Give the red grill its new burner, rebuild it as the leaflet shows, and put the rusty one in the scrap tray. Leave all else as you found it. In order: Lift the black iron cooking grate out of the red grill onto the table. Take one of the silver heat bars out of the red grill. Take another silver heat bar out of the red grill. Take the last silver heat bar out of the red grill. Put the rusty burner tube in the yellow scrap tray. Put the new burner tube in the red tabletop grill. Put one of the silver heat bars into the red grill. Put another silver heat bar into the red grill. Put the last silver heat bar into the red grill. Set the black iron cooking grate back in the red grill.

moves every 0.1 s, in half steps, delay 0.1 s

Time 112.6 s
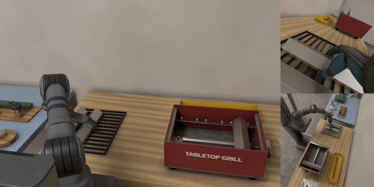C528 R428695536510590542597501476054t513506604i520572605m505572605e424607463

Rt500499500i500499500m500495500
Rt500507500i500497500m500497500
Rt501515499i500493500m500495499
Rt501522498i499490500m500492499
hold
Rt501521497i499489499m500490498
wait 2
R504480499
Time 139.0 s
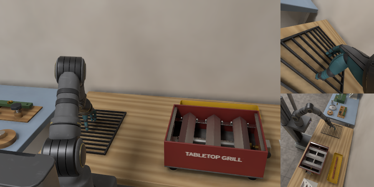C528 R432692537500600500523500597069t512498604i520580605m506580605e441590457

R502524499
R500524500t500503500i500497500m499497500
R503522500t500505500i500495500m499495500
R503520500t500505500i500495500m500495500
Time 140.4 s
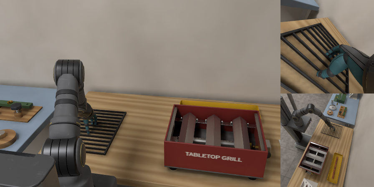C528 R432697537500600500523500597054t512506605i520572605m505572605e439593459

hold
Rt503540489i498478497m499480495
Rt503540489
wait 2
R502496499
R502488499
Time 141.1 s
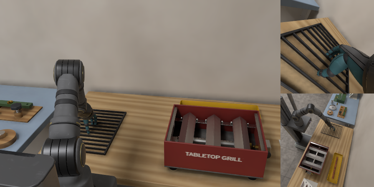C528 R432698537500600500523500597053t512507605i519572605m505572605e440593459

R502478499
R502466499
R502452499
R502446499
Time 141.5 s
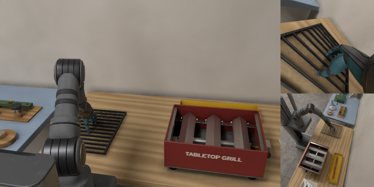C528 R432695537500600500523500597053t512507605i519572605m504572605e441591457

R502444499
R502454499
R502468499
hold
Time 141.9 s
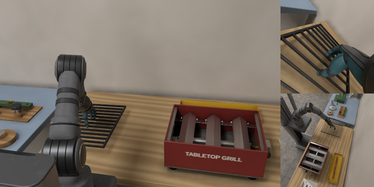C528 R432687537500600500523500597053t512507605i519572605m504572605e443587454

hold
hold
hold
hold
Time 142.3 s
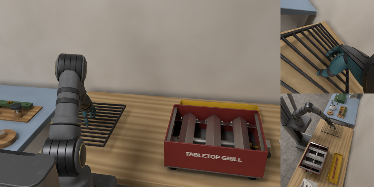C528 R432687537500600500523500597053t512507605i519572605m504572605e443587454

hold
hold
hold
R502492496
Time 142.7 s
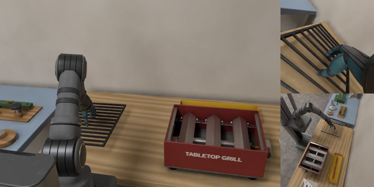C528 R432687537500600500523500597053t512507605i519572605m504572605e443587454

hold
Rt502540488i499478496
hold
hold
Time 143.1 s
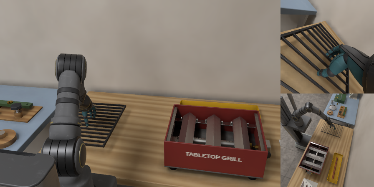C528 R432687537500600500523500597053t512507605i520572605m504572605e443587454

R500482497
R502472496
R503460497
R505452496
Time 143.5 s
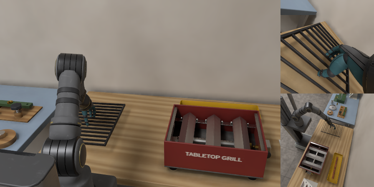C528 R432685537500600500523500597053t511507604i520571605m505572605e443586453

R507436496
R513420494500504500500
R526402488500510500500
R544392481500516500500
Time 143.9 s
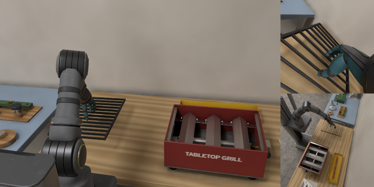C528 R434675536500600500525500597053t510507604i520571605m505572605e447580448

R570396471500522500500
R589408466500528500500
R605428460500534500500
R613446456500538500500
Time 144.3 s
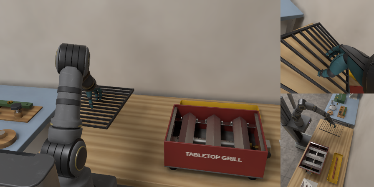C528 R446658531500600500538500592053t510507604i520571605m505572605e449573436

R620464452500542500500t505540489
R623476452500542500500
R624484451499542498500
R624486451499542498500e520496483
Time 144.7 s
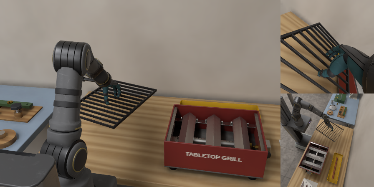C528 R467653523500600500560500580053t511507604i520571605m505572605e451569430

R624486454500542500500
R623486452500542500500
R623486452500542500500
R623486452499542498500
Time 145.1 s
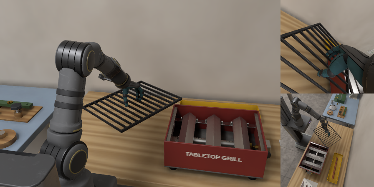C528 R490652514499600500579500561053t511506605i520571605m505572605e455569428

R623486452500542500500
R623486452500542500500
R623484452500542500500t505541489
R621486454499542498500
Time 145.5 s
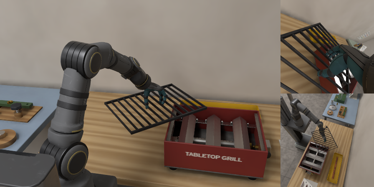C528 R512651505499600500592501538053t511506605i520571605m505572605e459571429

R621486454500542497500
R620486452500542497500
R621486451502542499500
R621488451500542500500
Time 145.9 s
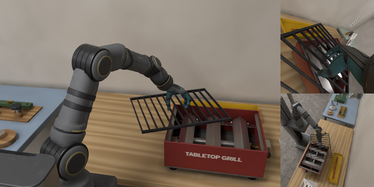C528 R534650497500600500599500512053t512506605i520571605m505572605e467575432

R614492455500540500500e557542520
R605496460499536498500e557546517
R589500466500530497500
R573502471500524497500
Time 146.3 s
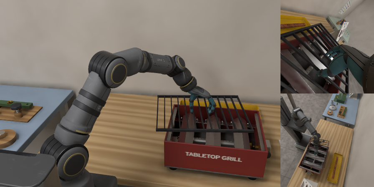C528 R555651488499600499599501487053t513506605i520571605m505572605e477583435

R548506480502516499500
R528506489502510499500
R510502494
R503496497
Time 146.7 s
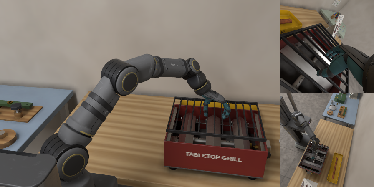C528 R564654485499600500597501477053t513506605i520571605m505572605e481588437

hold
hold
hold
hold
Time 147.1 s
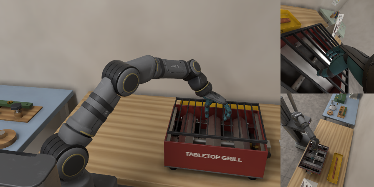C528 R564654485500600500597500477053t513506605i520571605m505572605e481588437

hold
hold
R497490500
R496488501t502541489
hold
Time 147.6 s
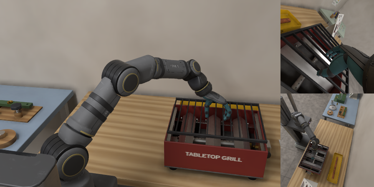C528 R564654485500600500597500477053t513506605i520571605m505572605e481588437

hold
hold
R493494495496500501500
R492496494493500504500
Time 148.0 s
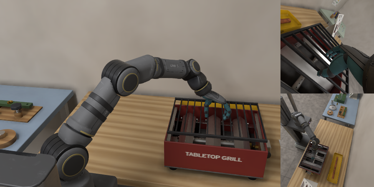C528 R564654485500600500597500477053t512506605i520571605m505572605e481588437

R488502492490500506500
R489506494490500506500
R490514495
R497514500496500501500
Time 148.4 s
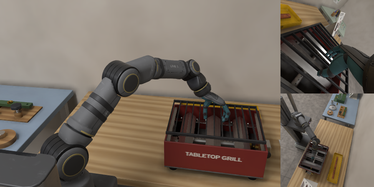C528 R562656484496600494597503477053t512506605i520571605m505572605e481590438

R503510503
R507504508
R508498509
R506498510500500497500
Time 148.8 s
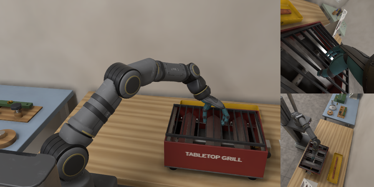C528 R563660485496600493597502477053t512506605i520571605m505572605e483592440

R504498507502500496500
R500502503502500496500
R499502498503500495500
R499500498505498496500
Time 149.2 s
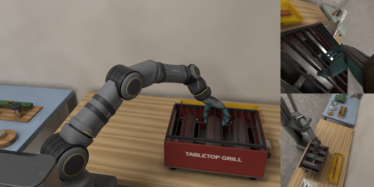C528 R564661486498600494597501477053t512506605i520571605m504572605e482593441

R499498498507498496500
R497498497507500499500
R497498497507500499500
R497498497507500499500
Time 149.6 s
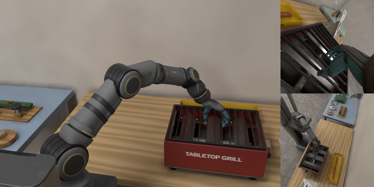C528 R564663486499600497597500477053t512506605i520571605m504572605e482592440

hold
hold
R499490498
hold
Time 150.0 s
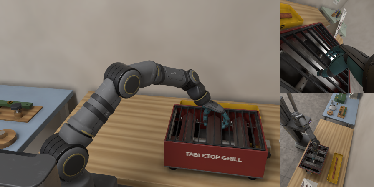C528 R564664486500600500597500477053t512506605i520571605m504572605e482591439

hold
R499498498t501522497i500489499m500490498
Rt501500500i500499500m500499500
Rt500499500i500501500m500501500
Rt500499500i500502500m500502500
Rt500499500i500502500m500502500
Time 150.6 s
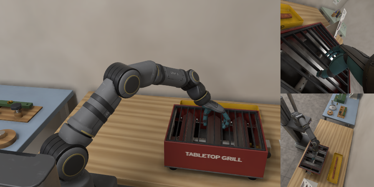C528 R564664485500600500597500477058t512503604i520573605m505574605e482591439

Rt500498500i500502500m500502500
Rt500492499i500508500m500508500
Rt500494500
Rt500498500i500504500m501504500
Ri500499500m501499500
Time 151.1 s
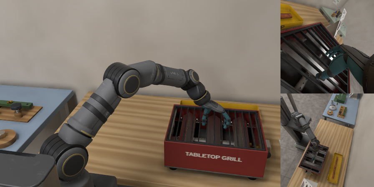C528 R563664485500600500597500477072t512497604i520581605m505581605e482591439

Rt501502500i500497500m501497500
Rt501502500i500498500m500498500
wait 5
R501500502
hold
hold
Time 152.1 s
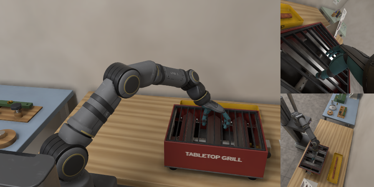C528 R564664485500600500597500477066t513500604i520579605m505579605e482591439

hold
R500484500
R499466498502500499500t500497500i500502500m500502500
R491448492506500492500t500493500i500506500m500507500
R481438484511500485500i500506500
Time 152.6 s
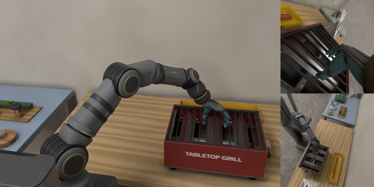C528 R563660485500600501597500477069t513498604i520580605m505580605e480589438

R470434478517500477500
R465432472521500472500
R461434470524500469500
R460436469524500469500
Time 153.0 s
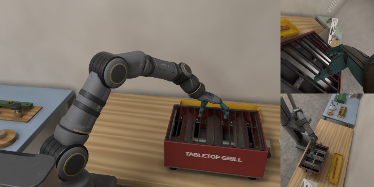C528 R559648482516598512596487477080t513493604i520585605m505586605e468576431

R460436469525500471500
R460438469525502471500
R462442472523502472500
R467448473520500475500
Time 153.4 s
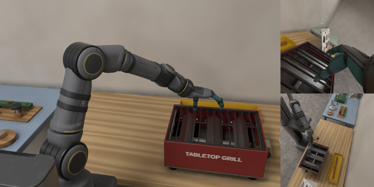C528 R552636476534590526592473473080t513493604i520585605m505586605e456568422

R476460481516500478500
R484472487511500485500
R492486497
R497494500503500497500
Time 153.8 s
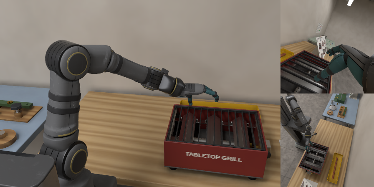C528 R548629473545582535588464470080t513493604i520585605m505586605e451565416

hold
hold
hold
hold
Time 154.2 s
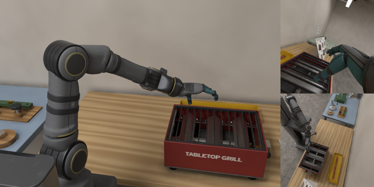C528 R547629473546582535588464470080t513493604i520585605m505586605e451565416

hold
hold
hold
hold
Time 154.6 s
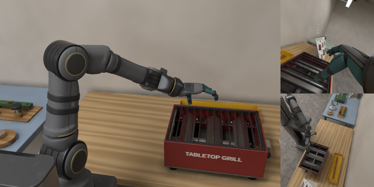C528 R547629473546582535588464470080t513493604i520585605m505586605e451565416

hold
hold
hold
hold
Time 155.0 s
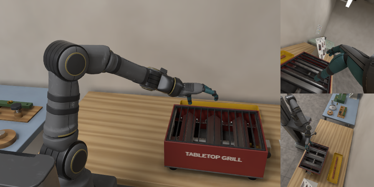C528 R547629473546582535588464470080t513493604i520585605m505586605e451565416

done
